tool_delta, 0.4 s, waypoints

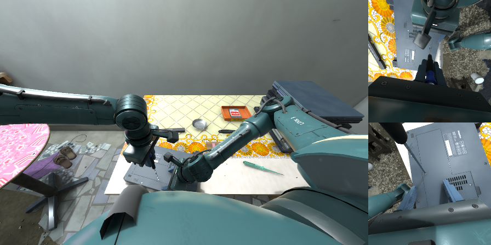R -67 534 200, -55 82 15, 25 -1 97, 66. L -113 382 206, -1 100 1, -30 0 -95, 17. Base. Head -20 45. Camera 573, 0 71 71, 100 0 0

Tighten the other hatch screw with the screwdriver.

R498501503499500500501 L502503500499500388483 B500500500
